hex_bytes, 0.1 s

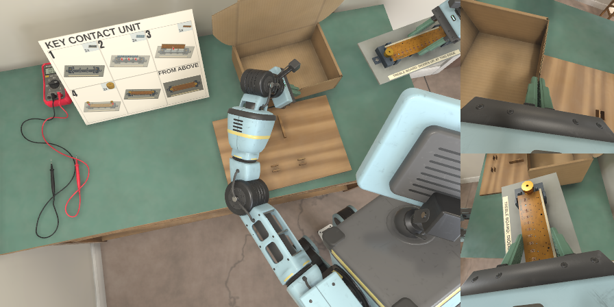R 582 891 573, -61 76 -24, -37 -1 93, 53. L 214 954 440, 64 73 22, 30 2 -95, 3. Base. Camera 1049, 1 97 24, 100 -1 0

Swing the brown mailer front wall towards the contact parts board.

8008008008008008009C07D87B18287E67F9816FFF800800800
